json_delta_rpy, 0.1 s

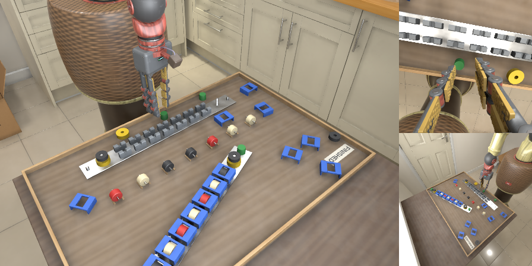R 398 -168 66, 0 -1 -100, -2 -100 1, 36. Base. Camera 940 -641 599, -48 57 -67, 78 63 -2

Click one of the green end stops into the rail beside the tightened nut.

{"arm": {"position": {"x": -0.5, "y": 3.8, "z": -0.9}, "rotation": {"roll": 0.0, "pitch": 0.0, "yaw": -0.1}}}
